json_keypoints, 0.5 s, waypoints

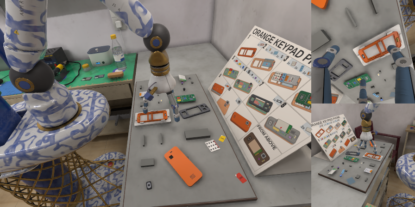R 452 -72 67, 0 0 -100, -36 93 0, 129, tips 0 -72 150, 63 37 149, -62 36 149. Base. Camera 373 -513 453, 8 77 -63, 97 -21 -12
{"arm": {"points": [451.6, -71.6, 187.3, 478.3, -140.9, 67.2, 424.9, -2.2, 67.3], "thumb": [0.0, -71.8, 149.7], "index": [63.4, 36.6, 149.5], "middle": [-62.3, 35.8, 149.3]}, "base": [0.0, 0.0, 0.000]}

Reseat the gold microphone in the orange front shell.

{"arm": {"points": [448.6, -71.2, 189.8, 470.9, -134.1, 69.8, 426.2, -8.2, 69.9], "thumb": [0.0, -61.7, 146.9], "index": [57.0, 32.9, 147.0], "middle": [-54.9, 32.0, 146.8]}, "base": [0.1, -0.1, 0.000]}
